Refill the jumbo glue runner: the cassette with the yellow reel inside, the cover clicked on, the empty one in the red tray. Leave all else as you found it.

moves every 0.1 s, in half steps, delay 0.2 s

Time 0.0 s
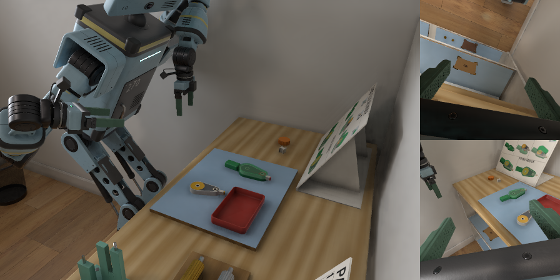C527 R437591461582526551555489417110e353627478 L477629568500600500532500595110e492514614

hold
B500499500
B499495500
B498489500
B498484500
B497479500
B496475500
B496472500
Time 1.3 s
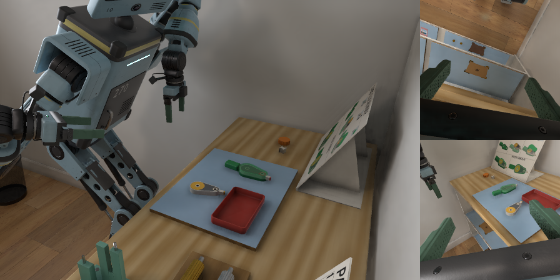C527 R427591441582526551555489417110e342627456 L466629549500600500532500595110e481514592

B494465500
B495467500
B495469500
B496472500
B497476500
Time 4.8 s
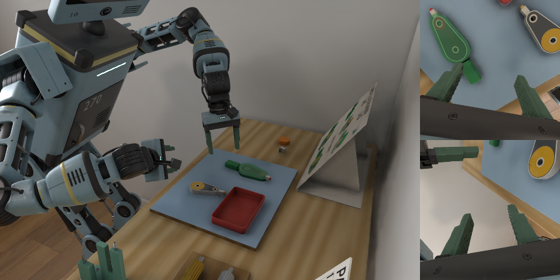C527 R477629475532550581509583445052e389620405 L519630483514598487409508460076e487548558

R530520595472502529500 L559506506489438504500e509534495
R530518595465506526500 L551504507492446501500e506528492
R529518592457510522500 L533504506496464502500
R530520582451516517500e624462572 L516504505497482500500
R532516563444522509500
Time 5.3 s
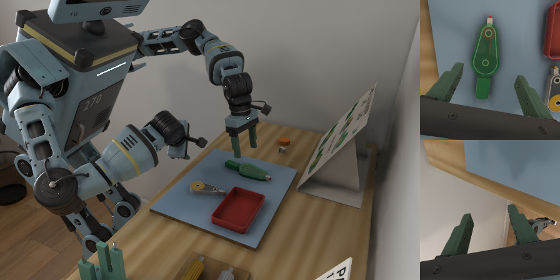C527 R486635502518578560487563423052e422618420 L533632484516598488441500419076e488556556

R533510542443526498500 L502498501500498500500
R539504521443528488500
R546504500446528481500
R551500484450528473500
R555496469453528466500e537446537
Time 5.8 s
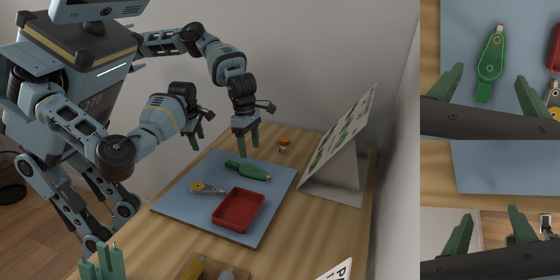C527 R496638511531595507467518407052e446605440 L534632485517598488444500417076e489557556

R559492460457526458500e534424524
R564490451459522455500e529416521
R567490448463520453500e524422524
R562490450470516454500e519434525
R545490462479508465500e512452520
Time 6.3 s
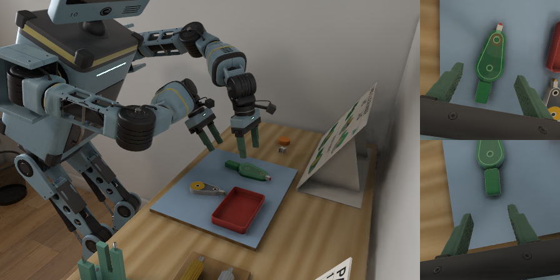C527 R513636500560570462447499415052e455587449 L534632485517598488444500417076e489557556

R527492475488504480500e508470516
R511498489495502491500
hold
hold
hold
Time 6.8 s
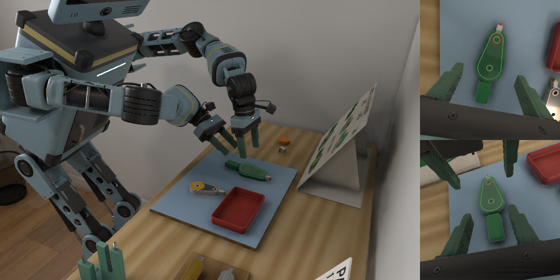C527 R520635494570553452443500418052e457579453 L534632485517598488444500417076e489557556

R508528493e503496510 L500532497500502500500
R517556488500502500500e504506518 L502562494e506548492
R520560488 L503572492500502500500e503556490
R516550490 L504560495e500544490
R509532495 L501538496
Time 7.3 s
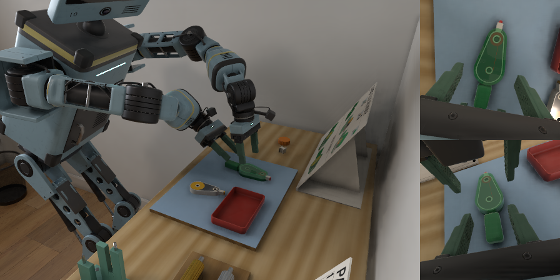C527 R523643492569553451443500418052e457582455 L534641484516598488443500418076e489565554

R504516498 L498520499
R501506498 L501506498
L500504500
R500500500 L500500500500502500500
hold
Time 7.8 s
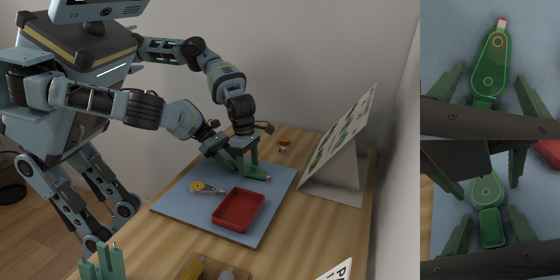C527 R525649491569553451443500418052e457585456 L534648483517598488442500418076e489569553

L500500500
hold
hold
R500500500500500500460 L500500500500500500464
hold
hold
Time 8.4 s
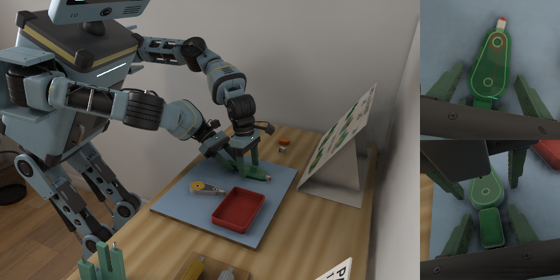C527 R525649491569553451443500418045e457585456 L534648483517598488442500419072e489569553

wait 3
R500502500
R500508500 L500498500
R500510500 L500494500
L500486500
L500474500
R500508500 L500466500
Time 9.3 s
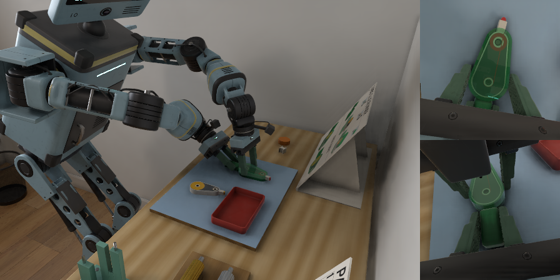C527 R525649491570553451443500418027e457585456 L534647483517598488442500419054e489568554

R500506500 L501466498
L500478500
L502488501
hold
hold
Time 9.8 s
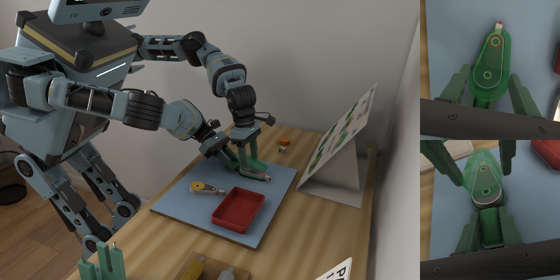C527 R525649491569553451443500418027e457585456 L534640483517598488442500419056e489564555

hold
hold
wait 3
R500506500500500500539 L511472511
L523446526
R500502500 L544446548
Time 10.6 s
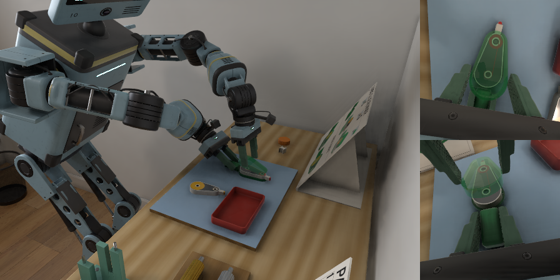C527 R525649491570553451443500418039e457585456 L536635485517598488442500419055e490563556

R500498497 L556462565
R501488498 L563468572
R503472500502500501500 L562472570
R511456493510500513500 L551478558
R521448483519502528500 L535484543
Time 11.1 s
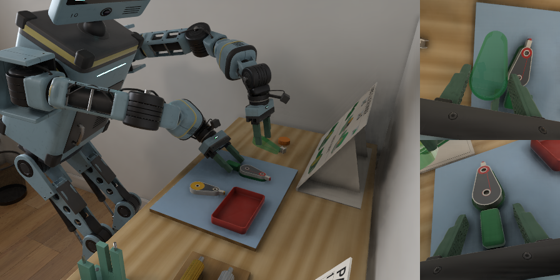C527 R525645491568555452443500418066e457583455 L551625503517598488442500419055e494558567

R527454478526502535500 L521490525
R526466480527500537500 L513494513
R518478486520498526500
R511488493512498514500
R504496498
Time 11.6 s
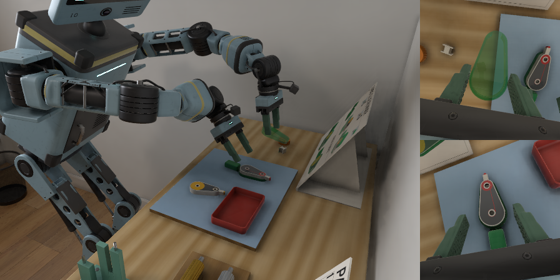C527 R531636487550579465442500418066e456575448 L556623508517598488442500419055e495558571

R501498498
hold
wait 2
R507526495500502500500e501508506
R510552490
R510556490
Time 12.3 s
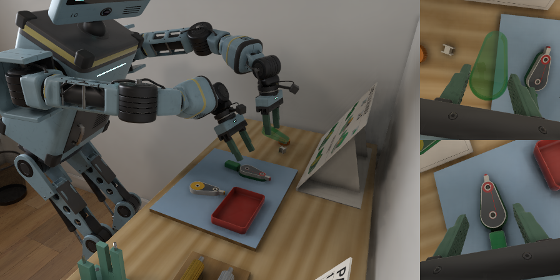C527 R532636486549581466443500418066e456576448 L555623508517598488442500419055e495558571

R509544495
R505526497
R501514498
hold
R501502498
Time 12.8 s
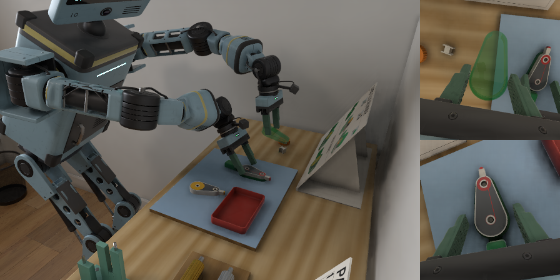C527 R534647484548581466442500419066e456582450 L555623508517598488442500419055e495558571

hold
hold
R500500500500500500466
hold
hold
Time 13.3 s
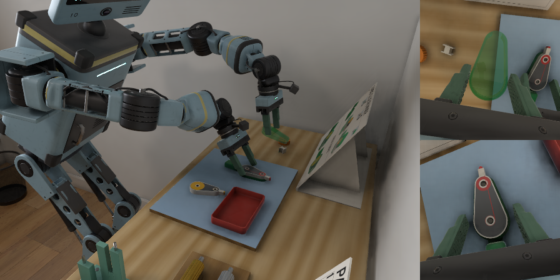C527 R534648484548581466442500419066e456582450 L555623508517598488442500419055e495558571

hold
R500498500
R500488500
R500476500
R500464500
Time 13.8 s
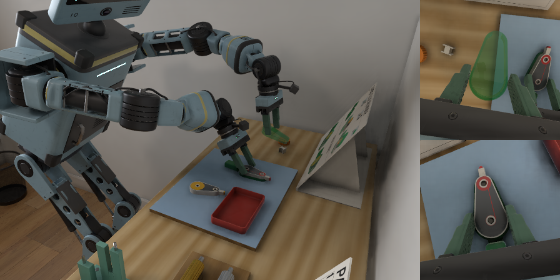C527 R534647484548581466442500419046e456581450 L555623508517598488442500419055e495558571

R500458500
R499468502
R500482500
R500494500
hold
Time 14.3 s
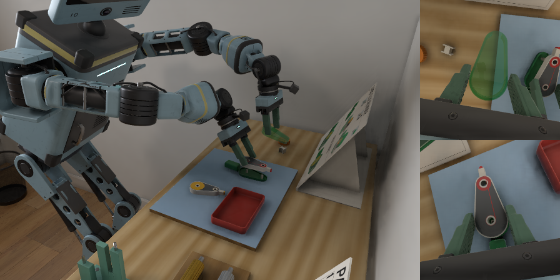C527 R534638484548581466442500419046e456577449 L555623508517598488442500419055e495558571

hold
R495500473500476500500
R491500444500450500500
R489498427500440500500e447480389
R486498428500438500500
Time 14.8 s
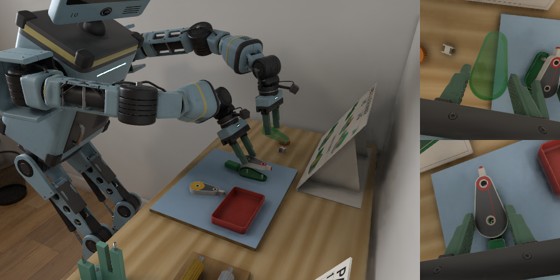C527 R534638481552581472453500412046e452576438 L556623508517598488442500419055e495558571

R485498432500438500500
R484500434500440500500
R484498439499444502500e446488439
R485498445499448502500e456486455 L500500500
R487498449500452500500e460496463
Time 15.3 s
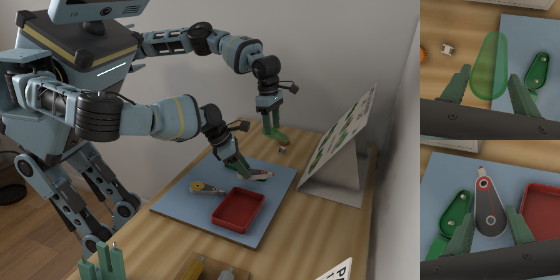C527 R529638460558581508513500401046e435572414 L555623508517598488442500419055e495558571

R487500449498456499500
R486500450498458499500
R484502452500456500500
R483500451500452500500e478550485
R483500448500450500500e487560494
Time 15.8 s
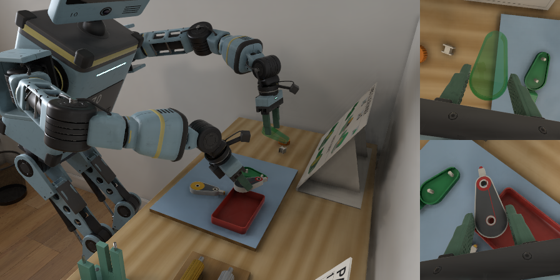C527 R526637448552581529549499413046e426576406 L555624508517598488442500419055e495558571

R479504440500446500500e496552505
R477508436500444500500e513534516
R482532452498456499500
R490558477498474499500
R496554492
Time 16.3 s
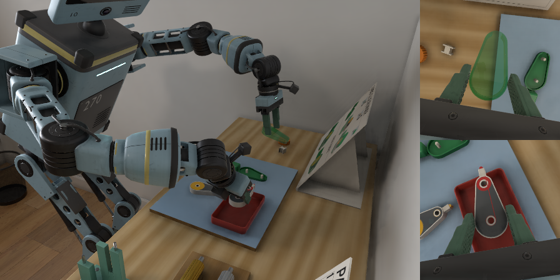C527 R521638431533580550584499446046e426588408 L555624508517598488442500419055e495558571

R500530497
R500512497
hold
hold
R500510500499498502514
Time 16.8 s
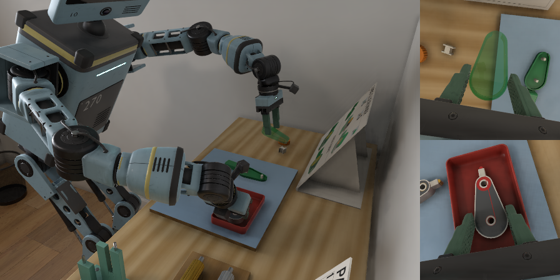C527 R520647430530580552588499452046e428591410 L555623508517598488442500419055e494558571

R500510500497498500513
R502502501498500499500
hold
R500496500
R500480500
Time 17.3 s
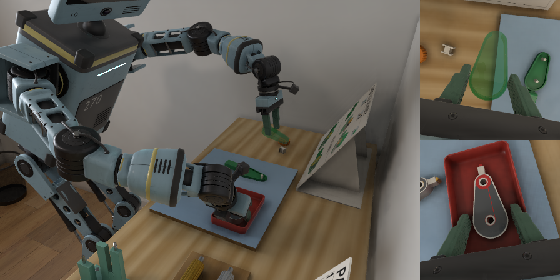C527 R520648430529580552588499453059e428592410 L555623508517598488442500419055e495558571

R499462502500502500500
R491456511499516502500
R480462525499532502500
R473474535499542502500
R470486538500546500500e447466463
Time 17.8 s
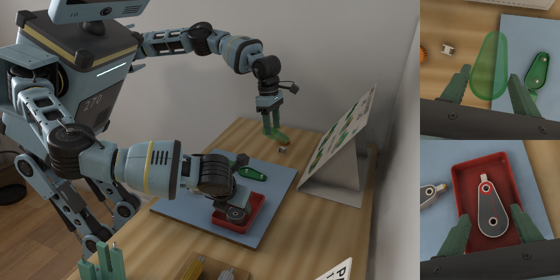C527 R518640432535581547581499442059e422587405 L556624508517598488442500419055e495558571

R469494539500546500500e458462472
R469496539502546501500
R469498539500546503500
R467498538500546503500e485498493
R466498540502548501500e490522497
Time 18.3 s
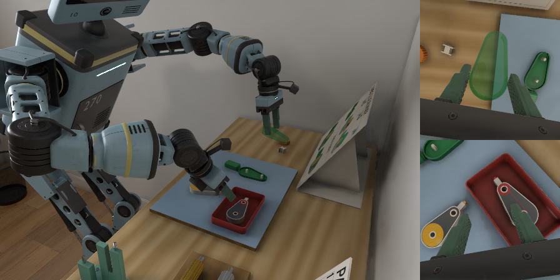C527 R510638442550581530553499415059e412579398 L555624508517598488442500419055e495558571

R463498540502552501500e496538502
R461496543500556503500e514536511
R458494546500562503500e534522519
R457496548502562501500e546516526
R458498543502556501500e549512528
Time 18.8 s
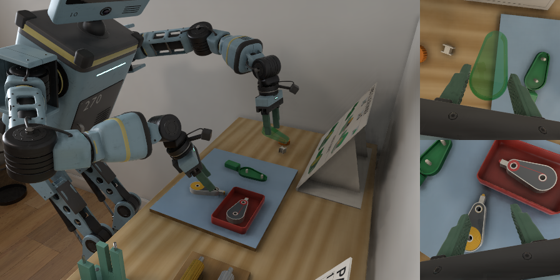C527 R499637453556583504507499400059e413586399 L555623508517598488442500419055e495558571

R471498530500540500500e542512528
R484500518500522500500e526508518
R492500507500510503500
hold
R500500500500500500500
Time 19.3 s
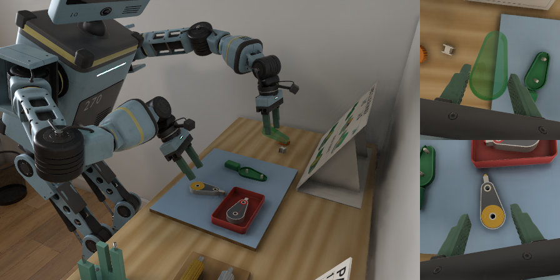C527 R491636461553583483469500405059e422588405 L555624508517598488442500419055e495559571

hold
R500502500500500500507
R505522497
R511546496500498500500
R512554497
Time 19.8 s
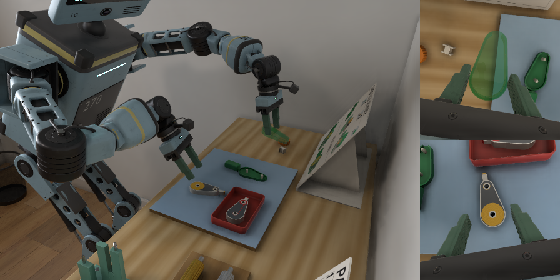C527 R491636461553583483469500405066e422589405 L555623508517598488442500419055e495558571

R511544496500498500500
R505530497
R503516500
hold
R501502498
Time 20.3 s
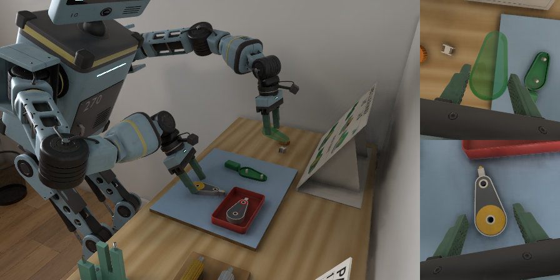C527 R494648461553583483470500404066e421594406 L555623508517598488442500419055e495558571

hold
R500500500
hold
hold
R500500500500500500466
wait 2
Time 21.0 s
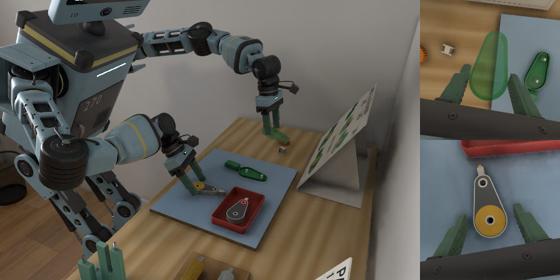C527 R494648460553583483470500405061e421595406 L555623508517598488442500419055e495558571

hold
hold
hold
R500490500
R500466500
R500452500e504472495
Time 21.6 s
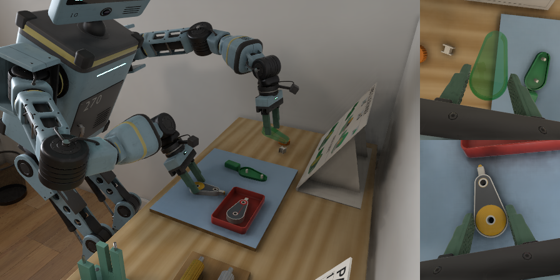C527 R494646460553583484470500404046e421594406 L555624508517598488442500419055e495558571

R500460500e504474495
R500474500
R500488500
hold
hold
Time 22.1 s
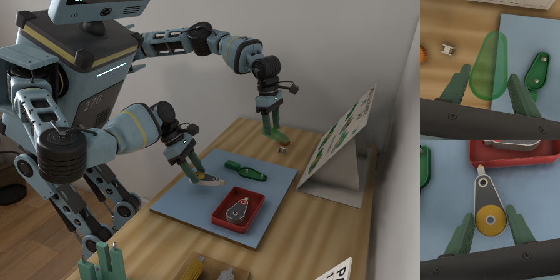C527 R494639460553583483470500404046e422589405 L555623508517598488442500419055e495558571

R532500518500506500500
R564500538500514500500
R583498550500520500500
R590498554498520499500
R592498555498520499500e579496593
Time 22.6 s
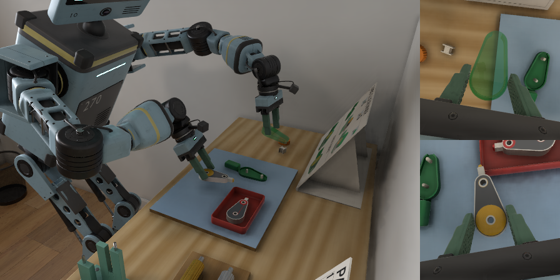C527 R508639469551583478460500408046e434591415 L556624508517598488442500419055e495558571

R590498554498522499500
R592498552498522499500
R584502549498520499500
R557514535500512497500
R528524517500506497500
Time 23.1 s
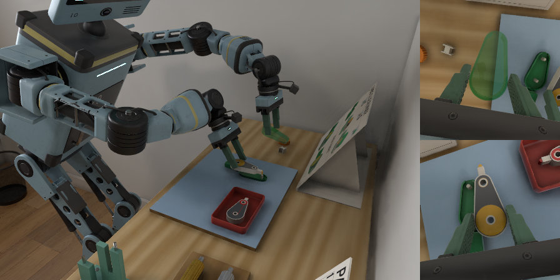C527 R530639482545583468444498417046e452590444 L556624508517598488442500419055e495558571

R510522503
R503512500
hold
hold
hold
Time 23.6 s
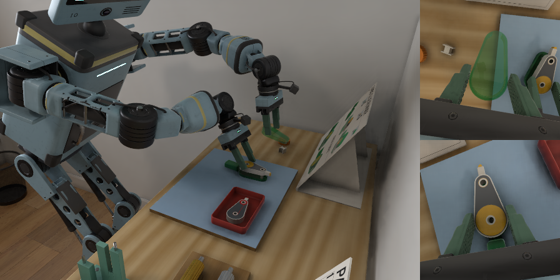C527 R534643484545582466442499419046e454592449 L555623508517598488442500419055e495558571

R502502501
R500506503500500503500
R500512503
R502516501500500500500
R500520500
R498518499
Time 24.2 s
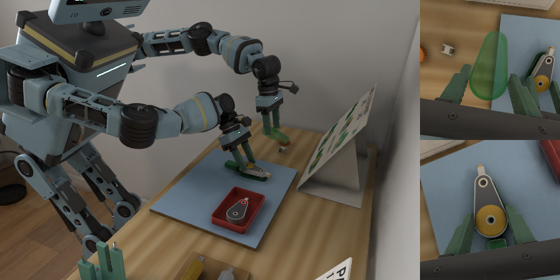C527 R534646485545583466442499419046e454593450 L555623508517598488442500419055e495558571

R498510499
R500504500
hold
hold
R500504500500500500520
hold
